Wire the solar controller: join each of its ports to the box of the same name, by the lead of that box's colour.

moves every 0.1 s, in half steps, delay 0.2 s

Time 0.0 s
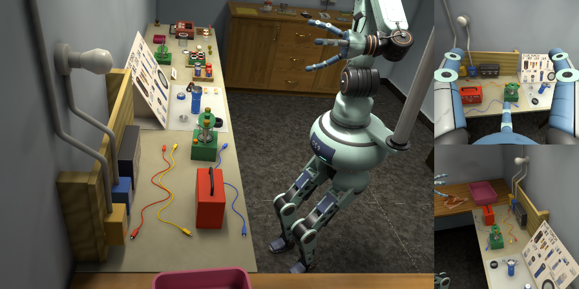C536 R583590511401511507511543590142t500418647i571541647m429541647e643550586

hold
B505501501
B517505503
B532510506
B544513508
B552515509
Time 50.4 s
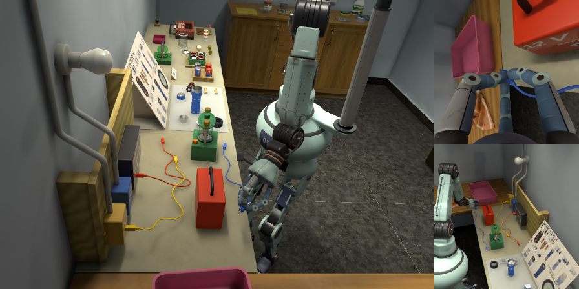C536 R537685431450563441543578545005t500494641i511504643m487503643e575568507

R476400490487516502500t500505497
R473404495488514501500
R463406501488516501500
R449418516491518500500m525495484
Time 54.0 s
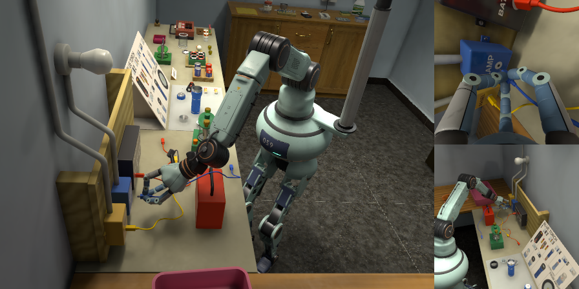C536 R464693441425566496566573482005t500494641i511504643m488504643e548595498

R486512497t500501500
R492508498
R494502499
R496502500
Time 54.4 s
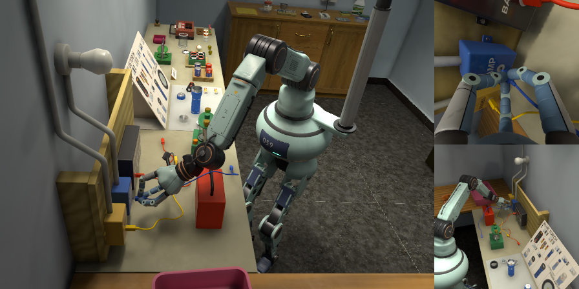C536 R461695441422563492563576483005t500493641i511504643m488504643e546597498

R496502500
R491502500
R487504500m528495480
R485502499i476495485m527495481
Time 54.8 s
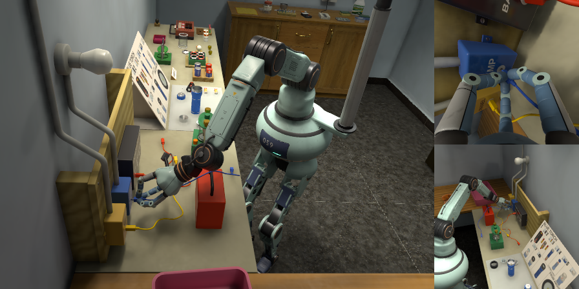C536 R460696441422562492563576483005t500493641i511504643m488504643e545598498

R483502498i477495486m527495482
R482502500i478496487m526495482
R482502500
Ri476494485
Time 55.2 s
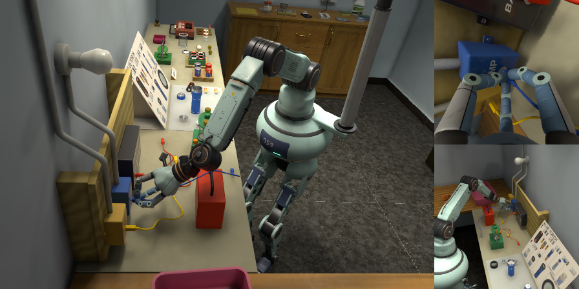C536 R458696440422563492563576483005t500494641i511505643m488505643e545599498

Rt500499501i476494486
hold
Ri477494487
hold
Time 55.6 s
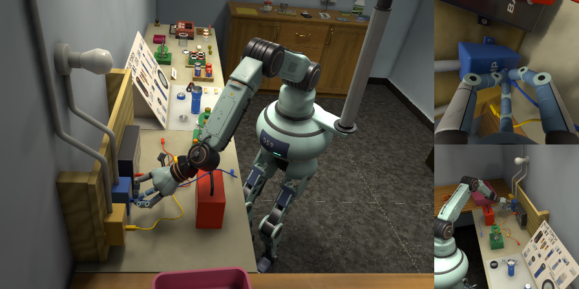C536 R457696440423563492563576483005t500494641i511506643m488506643e544600498

hold
R497502501
R504502502
R504500502i475494485m527494482
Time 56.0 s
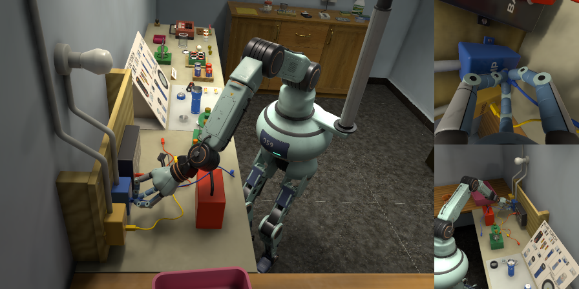C536 R457696440423563492563576483005t500494641i511506643m488506643e544600498

R502500501m528494481
hold
Ri476495486
Ri481496490m520492487
R502500501i493499497m508498496
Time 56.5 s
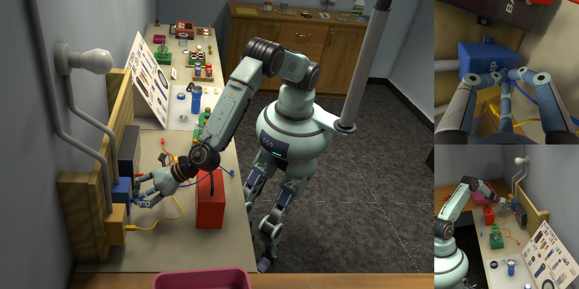C536 R457696440422562492563576483005t500493642i511505643m488505643e544599498

Rt500499500i501501500m499501500
Rt500497500i503502500m498503500
Rt500496500i503502500m498503500
hold
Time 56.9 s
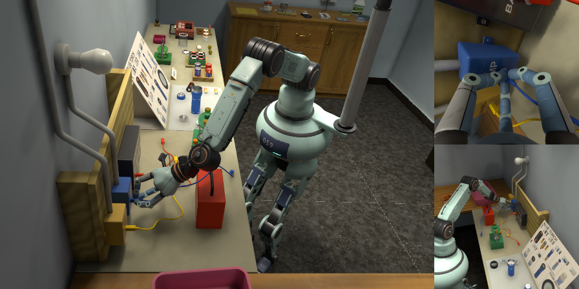C536 R457696440422562492563576483007t500492642i512505643m487504644e544599498

Ri501501500m499501500
Rt500495502i501501501m499501501
Rt500493503i502502502m498502502
Rt500492503i503503502m497503502
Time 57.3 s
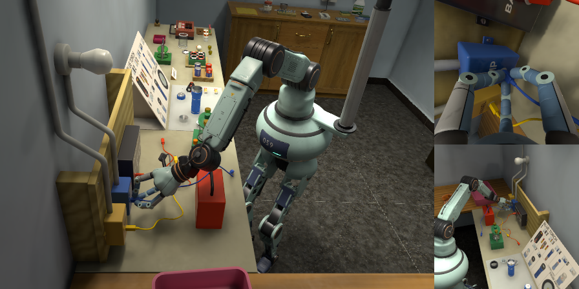C536 R458696440422562492563576483014t500488642i515507643m485507644e544599498

R502498501t500494502i503503502
R504496500t500495502m498502501
R508492502t500495502
R514490503501500498500t500496502
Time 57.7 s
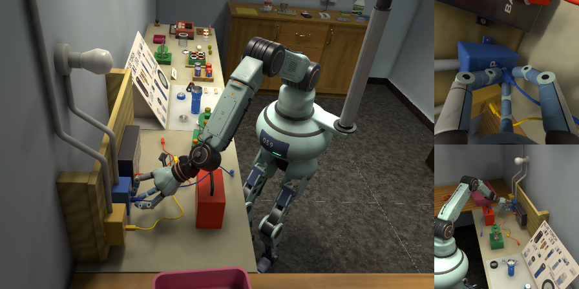C536 R458696440422562492563576483024t500481645i518510646m482510646e545599498

R520484506503504499500
R518464512503508499500t500504499i496498499m504498499
R513442518503510499500t500501500i501500501m499501501
R506422531501516498500t500501500i501500501m500501501
